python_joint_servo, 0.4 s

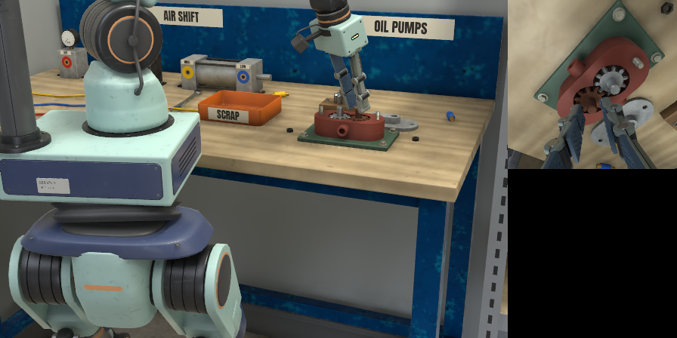R joints 55 22 9 120 -10 18 9, 372 -368 87, 24 -25 -94, 74 67 1, 24. Torso joints 358. Camera -1048 -367 487, 92 14 -36, 14 -99 -2
arm.servo_j([0.959, 0.382, 0.153, 2.101, -0.167, 0.318, 0.164])
arm.gripper.move(0.024)
torso.move(0.358)

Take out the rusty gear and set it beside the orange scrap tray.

arm.servo_j([0.945, 0.409, 0.137, 2.108, -0.177, 0.282, 0.173])
